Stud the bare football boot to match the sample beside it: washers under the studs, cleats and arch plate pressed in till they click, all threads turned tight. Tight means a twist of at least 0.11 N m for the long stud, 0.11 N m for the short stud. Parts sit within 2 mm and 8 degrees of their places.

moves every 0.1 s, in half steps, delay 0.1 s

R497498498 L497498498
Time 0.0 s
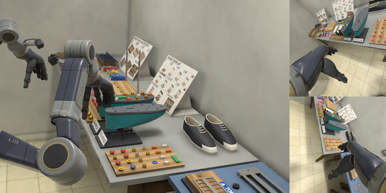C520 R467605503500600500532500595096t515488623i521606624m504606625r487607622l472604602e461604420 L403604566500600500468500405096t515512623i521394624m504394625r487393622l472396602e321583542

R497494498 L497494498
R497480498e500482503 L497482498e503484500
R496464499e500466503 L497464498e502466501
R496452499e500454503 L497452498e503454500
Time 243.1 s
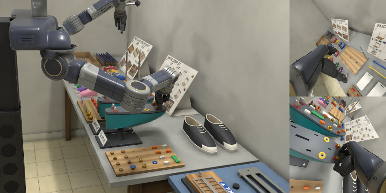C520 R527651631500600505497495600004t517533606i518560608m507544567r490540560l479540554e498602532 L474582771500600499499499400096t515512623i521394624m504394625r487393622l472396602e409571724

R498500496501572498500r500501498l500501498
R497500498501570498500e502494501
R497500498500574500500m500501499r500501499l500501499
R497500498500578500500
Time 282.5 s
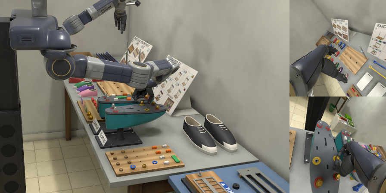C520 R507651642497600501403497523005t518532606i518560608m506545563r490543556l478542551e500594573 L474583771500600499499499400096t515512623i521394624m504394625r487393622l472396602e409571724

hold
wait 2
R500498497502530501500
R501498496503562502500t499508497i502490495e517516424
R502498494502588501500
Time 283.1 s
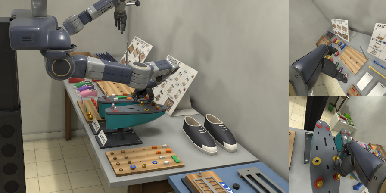C520 R507651642497600501405497531005t519532606i518560608m506545563r490543556l478542551e500595570 L474583771500600499499499400096t515512623i521394624m504394625r487393622l472396602e409571724

R502500494502604501500e506518379
R501500496502608501500
R501498496503604500500e499468408
R500498497503586500500e505424442
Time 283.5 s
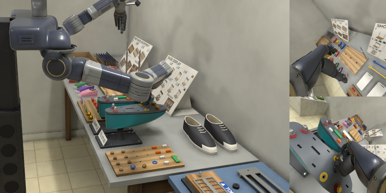C520 R508651642498600504449496586005t516533606i518560608m506545563r490543556l478542551e502598546 L474582771500600499499499400096t515512623i521394624m504394625r487393622l472396602e409571724

R500498497502562501500e506406477
R500498497500550500500e503406502
R500500497500546500500
R500500497501546498500e496416527
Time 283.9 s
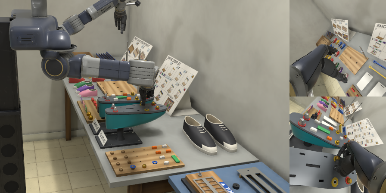C520 R508651642500600505499495600005t516532607i518560608m506545563r490543556l478542551e503579539 L474582771500600499499499400096t515512623i521394624m504394625r487393622l472396602e409571724

R500500497500544500500e490406545
R500500497502542501500
R498500496502540501500t502508496e493466527
R498500496502540501500
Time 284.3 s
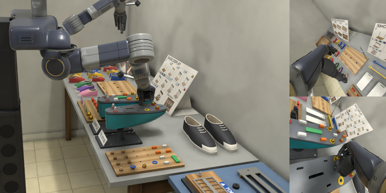C520 R508651641502600505531495595005t516532607i518560608m506545563r490543556l478542551e501562546 L474583771500600499499499400096t515512623i521394624m504394625r487393622l472396602e409571724

R498500496500542500500
R498500496500544500500e507526515
R497500498500564500500
R497500498500592500500e507530566
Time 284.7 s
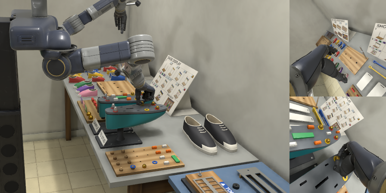C520 R508651641503600504558495581005t517532607i518560608m506545563r490543556l478542551e502564548 L474582771500600499499499400096t515512623i521394624m504394625r487393622l472396602e409571724

R497500498502610501500e499528598
R498498499500616500500
R498498499500616500500e481538612
R498500499500614500500
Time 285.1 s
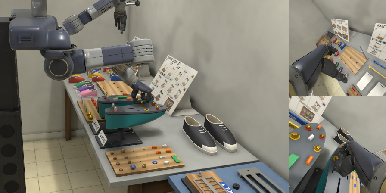C520 R508651641505600501598495519005t517532607i518559608m506545563r490543556l478542551e502571566 L474582771500600499499499400096t515512623i521394624m504394625r487393622l472396602e409571724

R497500498500598500500e473534586
R497500498500576500500
R498500499499548502500
R498500499499520502500
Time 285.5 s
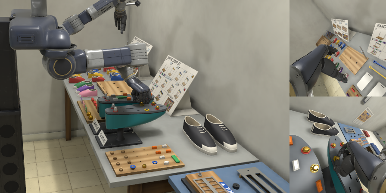C520 R507651640506600498586494450005t516532607i518559608m506545563r490543556l478542551e497578583 L474583771500600499499499400096t515512623i521394624m504394625r487393622l472396602e409571724

hold
hold
R500500497502494501500t502506498i501494497
R500500497502486501500t500501499i500498499
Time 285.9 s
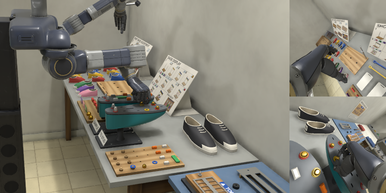C520 R507651640505600497582494443005t517532607i518559608m506545563r490543556l478542551e496579585 L474582771500600499499499400096t515512623i521394624m504394625r487393622l472396602e409571724

R501500498500464500500t500499500i500501500
R501500498500440500500t500497501i500502500e514474463
R502498497500414500500t500496500i500503500
R502498497500396500500i500503500e524464411
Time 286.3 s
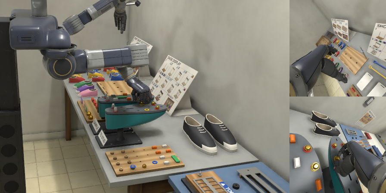C520 R508651641505600499594495466007t517531607i518561608m506545563r490543556l478542551e498576579 L474583771500600499499499400096t515512623i521394624m504394625r487393622l472396602e409571724

R501500496500388500500t499498499
R500500497500386500500e512472393
R498498499500392500500t500501500i500501500m500499504r500498502l501498502
R498498499500400500500m500499506r500497504l500499503e497472422
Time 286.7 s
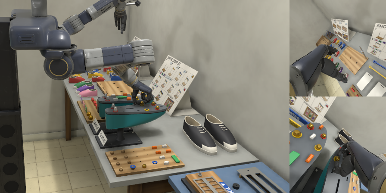C520 R508651641505600502589495545012t516528606i518564608m506545563r490543556l478542551e503569559 L474582771500600499499499400096t515512623i521394624m504394625r487393622l472396602e409571724

R498498499502418501500t501501500m500500506r500499505l500499504
R500496500502442501500m500500506r500499504l500499503
R500498500502458501500m500500505l501498504e491468499
R500498500502462501500m500499504r500500502
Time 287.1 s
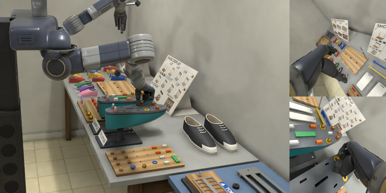C520 R508651641503600503547496588011t517529607i518565608m506544569r490541561l478540555e501563547 L474582771500600499499499400096t515512623i521394624m504394625r487393622l472396602e409571724

R501498498503464500500m500499503r500500502l501499503
R501498498501464498500r500500502e510542473
R498500499500460500500m500500501r500500502e518598447
R498500499500450500500r500500502e515632452
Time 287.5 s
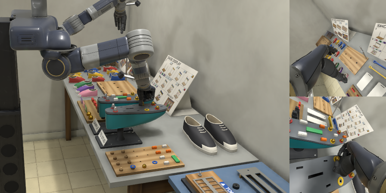C520 R508651642502600505522495597010t517529607i518565608m506543574r490540563l479538559e501562545 L474583771500600499499499400096t515512623i521394624m504394625r487393622l472396602e409571724

R500498497500446500500r500500502e505636469 Le506502499
R497498498500444500500e497620493
R497498500501436498500e493608524
R496500499500414500500e492592563
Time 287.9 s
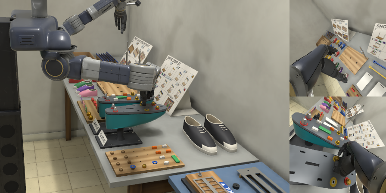C520 R508651642499600505484495599011t517529607i518565608m506543574r490540566l479538559e503588538 L474582771500600499498499400096t515512623i521394624m504394625r487393622l472396602e409571724

R497502498498396499500
R496502499498390499500
R494498501500394500500
R496496499500412500500e488464617
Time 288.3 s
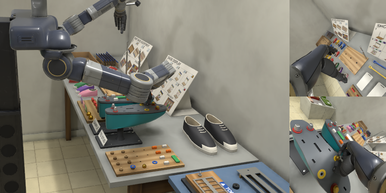C520 R508651642496600503423495564011t517529607i518565608m506543574r490540566l479538559e501600556 L474583771500600499499499400096t515512623i521394624m504394625r487393622l472396602e409571724

R497496498498438499500
R498494496500468497500
hold
hold
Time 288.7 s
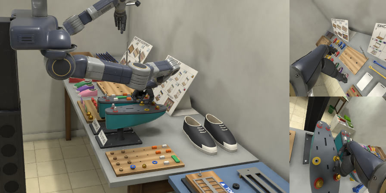C520 R507651642494600502403494522011t517529607i518565608m506543574r490540566l479538559e499595574 L474583771500600499499499400096t515512623i521394624m504394625r487393622l472396602e409571724

R500500497
Rt500505500i500494500
R498500499498502499500
Ri500494500
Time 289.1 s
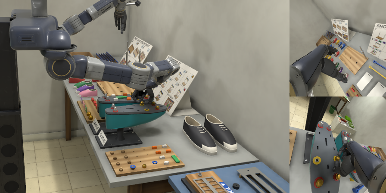C520 R507651642495600502402495521009t517529607i518564608m506543574r490540566l479538559e499595574 L474582771500600499499499400096t515512623i521394624m504394625r487393622l472396602e409571724

R498500496500504500500t500499499i500498499
R498500496500508500500t501503498i501495497m500500498r500500499l500501499
R500500497500514500500t501507496i501492495m500500497r500500497l501501498
R501498496501524498500t502509496i502491495m500500497l501500497
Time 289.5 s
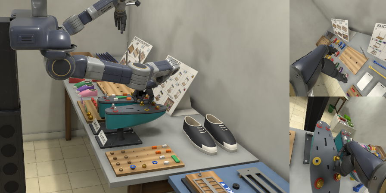C520 R507651642495600501403495525006t517531606i518560608m506543574r490540566l479539559e500595573 L474583771500600499499499400096t515512623i521394624m504394625r487393622l472396602e409571724

R501498496501544498500t501509496i502490495m500500497r500500497l501500497e512508442
R501498496500566500500t501509496m500500497r500500497
R502500494502588501500m500500497r500500497l500500498e508516395
R502500494503602500500m500500497r500500497l500500498
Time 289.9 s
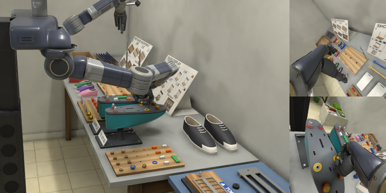C520 R508651642496600502416496554004t517532606i518560608m506543570r490540562l479539556e502597561 L474583771500600499499499400096t515512623i521394624m504394625r487393622l472396602e409571724

R501498496502604501500e498492400
R500498497502598501500m500500497r500501497l500501498e502442425
R498498496503578500500e507402459
R498500496503556500500m500500497l500501498e507402487
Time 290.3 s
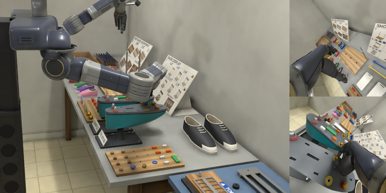C520 R508651642499600504475496597004t517533606i518560608m507543567r490540559l479539553e502593540 L474582771500600499498499400096t515512623i521394624m504394625r487393622l472396602e409571724

R497500498500546500500m500501498r499501499l500501499
R498500499500542500500e499424519
R497500498502542501500t501508496i501491495m500501499r499501499l500501499
R497500498502542501500i502490495m500501499r500501499e491424540
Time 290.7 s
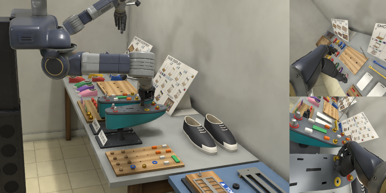C520 R509651641501600505512495599004t517533606i518560608m507544564r490542557l478541552e503573540 L474583771500600499499499400096t515512623i521394624m504394625r487393622l472396602e409571724

R497500498500542500500
R497500498500542500500t502509496r500501499
R497500498502544501500
R497500498502544501500e506522516
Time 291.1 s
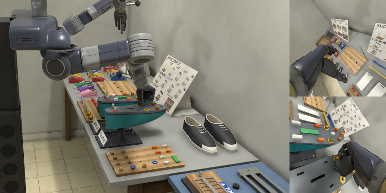C520 R508651641503600504542495591005t517533606i519560608m506545563r490542556l478542551e501563546 L474583771500600499499499400096t515512623i521394624m504394625r487393622l472396602e409571724

R498500499500548500500
R497500500500572500500
R497500500500600500500e506538578
R497500500500614500500e495528610
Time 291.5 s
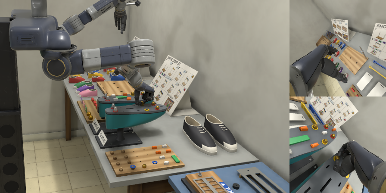C520 R508651641504600504574495567005t517533606i519560608m506545563r490543556l478542551e503569551 L474582771500600500499500400096t515512623i521394624m504394625r487393622l472396602e409571724

R497500500500616500500
R497500500500614500500e478538610
R498500499499610502500
R498500499499592502500
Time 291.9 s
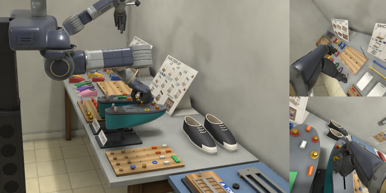C520 R508651640506600501599495490005t516532607i519559608m506545563r490543556l478542551e501575573 L474582771500600499499499400096t515512623i521394624m504394625r487393622l472396602e409571724

R498500499497568500500e477524557
R498500499497538500500
hold
hold
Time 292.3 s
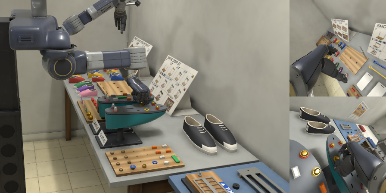C520 R507651640505600497582494443005t516532607i519560608m506545563r490543556l478542551e496581584 L474582771500600499499499400096t515512623i521394624m504394625r487393622l472396602e409571724

R501500498499496502500t503507496i501493496
R501500498499486502500t501502499i500497499
R501500498499464502500t500499500i500501500
R502500497499440502500t500497501i500502500
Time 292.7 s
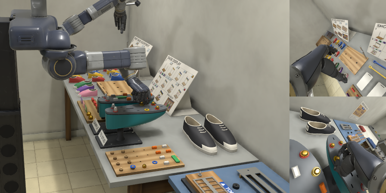C520 R507651641506600497584494446005t516532607i518560609m506545563r490543556l478542551e497580584 L474582771500600499499499400096t515512623i521394624m504394625r487393622l472396602e409571724

R502500497499414502500t500496500i500503500e523468433
R503500495499396502500t500496501i500503500
R500500493499388502500t500497500e521464395
R499500494499386502500t500499499
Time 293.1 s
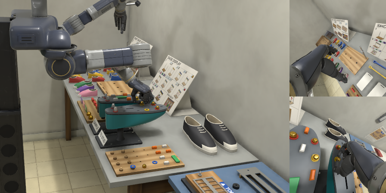C520 R508651641506600500600494503011t516528607i518563609m506545563r490543556l478542551e501575570 L474583771500600499499499400096t515512623i521394624m504394625r487393622l472396602e409571724

R498500496502392501500e506478396
R498500499502400501500t501502499i500501499m500499505r500499502l500499501
R498498499500418500500i499501499m500499506r500498506l501498505e493468451
R501496498502442501500m500500506r500499505l500499504
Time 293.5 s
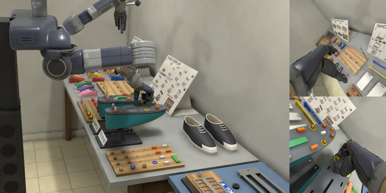C520 R508652641504600503567495574012t516527606i518564609m506545564r490542556l478541551e503568549 L474582771500600499499499400096t515512623i521394624m504394625r487393622l472396602e409571724

R501498498502458501500t501501500m500500506r500499503l500500505e490460500
R500498497502462501500m500499505r500498503l500499504
R500498500502464501500m500499504r500498504l501499504
R503498500500466500500r500499503e508534479
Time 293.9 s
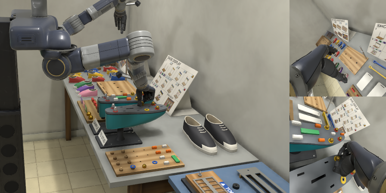C520 R508651641502600504535495594011t517529606i517565608m507544572r490540562l478540557e501560548 L474583771500600499499499400096t515512623i521394624m504394625r487393622l472396602e409571724

R500500497500460500500r500500502e516588457
R497500498500452500500r500501501e514626446
R498498499501446498500r500501501e506632465
R498498499503446500500r500501501e497622490
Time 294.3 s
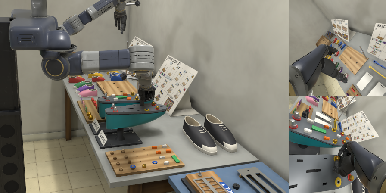C520 R508651642500600505506495600010t517529606i517565608m507543574r490539565l479539559e503575540 L474582771500600499499499400096t515512623i521394624m504394625r487393622l472396602e409571724

R496498499500440500500e493610517
R496500499498420499500e493588554
R496502499498400499500
R496500499500390500500
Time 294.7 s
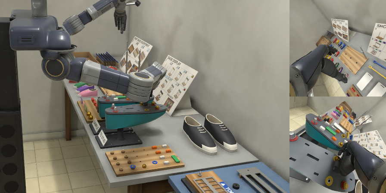C520 R508651642498600505459495591010t517529606i517565608m507543574r490540566l479539559e502598543 L474582771500600499499499400096t515512623i521394624m504394625r487393622l472396602e409571724

R496498499500392500500e496478633
R496498499498408499500
R496496499500432497500e485470597
R497496498500462497500
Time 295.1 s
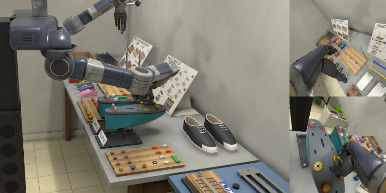C520 R508652642495600502407494537010t517529606i517565608m507543574r490540566l479539559e501597567 L474583771500600499499499400096t515512623i521394624m504394625r487393622l472396602e409571724

R501496496498486499500
hold
hold
hold
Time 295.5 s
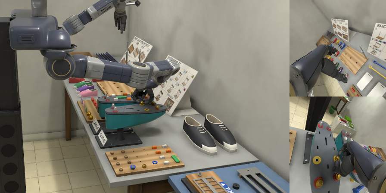C520 R507651642494600501402494521010t517529606i517565608m507543574r490540566l479539559e499594574 L474582771500600499499499400096t515512623i521394624m504394625r487393622l472396602e409571724

R497498498
Rt500505500i500495500
R498498496501502498500
R498498496501504498500i501495500
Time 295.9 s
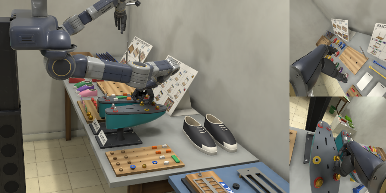C520 R507651642495600501402495521009t517530606i518564608m507543574r490540566l479539559e499594574 L474583771500600499499499400096t515512623i521394624m504394625r487393622l472396602e409571724

R498498496500506500500t500498500i500499500
R497500498500510500500t501501498i501496498r500500499
R497500498500514500500t501505497i501493496m500500497r500500497l500500498
R498498496500528500500t501509496i501491495l501500497
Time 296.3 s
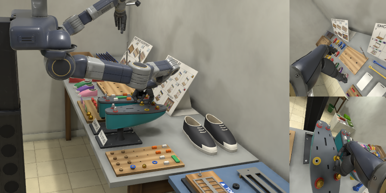C520 R507651642495600501403495526006t517531606i518561608m507543574r490540566l479539559e500595572 L474583771500600499499499400096t515512623i521394624m504394625r487393622l472396602e409571724

R501498496500550500500i501493496m500500497r500500497e511510437
R501498496500574500500t501510496i501492496m500500497r500500497l501501497
R501498496503594500500m500500497e507512390
R499498494503604500500i502491496m500500497r500500497l500500498
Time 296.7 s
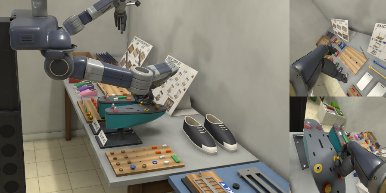C520 R508651642496600502419496558004t517532606i518560607m507543570r490540562l479539556e502597559 L474583771500600499499499400096t515512623i521394624m504394625r487393622l472396602e409571724

R499498494503602500500m500500497r500500497l500500498e499476408
R500498497502590501500e504422439
R497498498502568501500m500500497r500501498l500501498e507396476
R497500498500550500500e503406502
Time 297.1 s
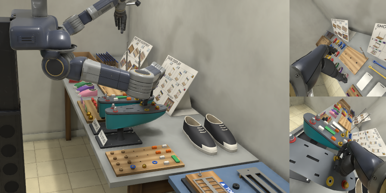C520 R508651642499600505479495598004t517533606i519560608m507543566r490540559l479540553e503590539 L474582771500600499499499400096t515512623i521394624m504394625r487393622l472396602e409571724

R497500498500540500500
R497500498501538498500t503509496m500501498r499501499l500501499e497426522
R497500498501538498500e491414543
R497500498500538500500e485408556
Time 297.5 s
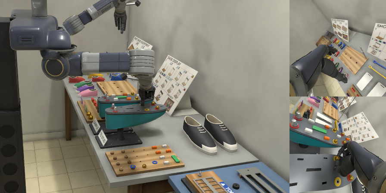C520 R508651641501600505512495599004t516533606i519560608m507544564r490541557l478541552e502571541 L474582771500600499499499400096t515512623i521394624m504394625r487393622l472396602e409571724

R497500498499536502500t502509495m500501500r500501499
R496500499500536500500
R496500499498536499500e503510512
R496500499501536498500
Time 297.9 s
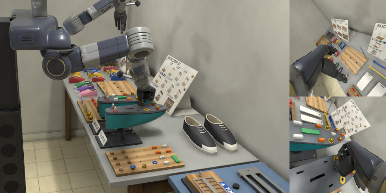C520 R508651641502600505539495592005t517533606i519560608m507545563r490542556l478542551e500558548 L474583771500600499499499400096t515512623i521394624m504394625r487393622l472396602e409571724

R496500499501536498500
R497500500498538499500e507520517
R497500500498562499500e506520543
R496500499498592499500e504530574
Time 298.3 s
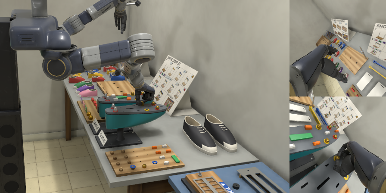C520 R508651641503600504562495578005t517533606i519560608m507545563r490542556l478542551e502563550 L474582771500600499499499400096t515512623i521394624m504394625r487393622l472396602e409571724

R497500500500610500500e497534601
R497498500501614498500
R497498500500614497500e480538611
R499498502498610499500
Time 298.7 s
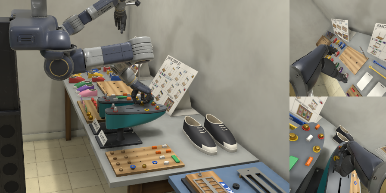C520 R508651640505600502599495514005t517533606i519560608m507545563r490542556l478542551e501569567 L474582771500600500499499400096t515512623i521394624m504394625r487393622l472396602e409571724

R499498502497594500500e473538582
R500498500497574500500
R500498500498544499500
hold
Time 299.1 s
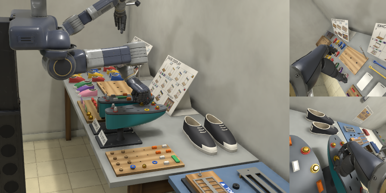C520 R507651640504600498585495448005t516533606i519560608m507545563r490542556l478542551e497577584 L474583771500600499499499400096t515512623i521394624m504394625r487393622l472396602e409571724

R501498498500504500500t504509496r500501499
hold
Rt503508496i501492496
R503498500497496500500t501503499i500497499
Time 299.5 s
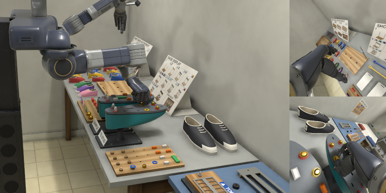C520 R507651640505600498581495442005t517533606i519560608m507545563r490543556l478542551e496578585 L474582771500600499499499400096t515512623i521394624m504394625r487393622l472396602e409571724

R503498500497488500500t499500500i500501500r500499500
R503498500500468500500t499498500i500502500e507486483
R503500500500444500500t499497500i500503500
R502498497500418500500t500496500e520468441
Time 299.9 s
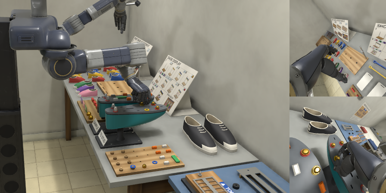C520 R507651641505600498587495452007t516532607i518562608m507545563r490542556l478542551e497576583 L474583771500600499499499400096t515512623i521394624m504394625r487393622l472396602e409571724

R502498497500398500500i500502500
R501498496500388500500e521464402
R500498497500386500500
R500498497500390500500t501501500i500501500m500499503r500499502l500499501e507472401
